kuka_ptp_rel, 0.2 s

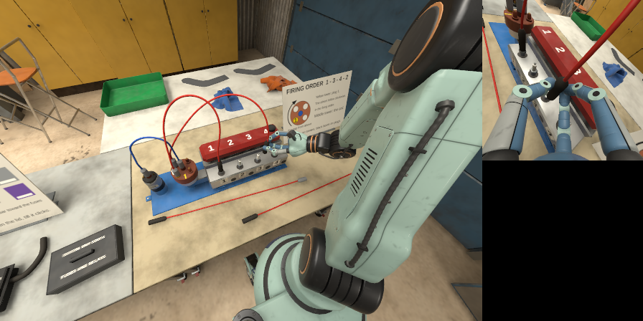R joints 42 21 136 85 69 -64, 399 -64 206, 63 65 -43, 69 -72 -8, 11, tips 0 -22 150, 5 7 144, -6 7 145. Torso joints 305. Base. Head -20 55. Camera 38 185 697, 54 -20 -82, -34 -94 0

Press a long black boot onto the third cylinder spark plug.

PTP_REL {A1 -3.77, A2 0.42, A3 1.29, A4 5.50, A5 -2.79, A6 -2.45}
GRIP(0.0)
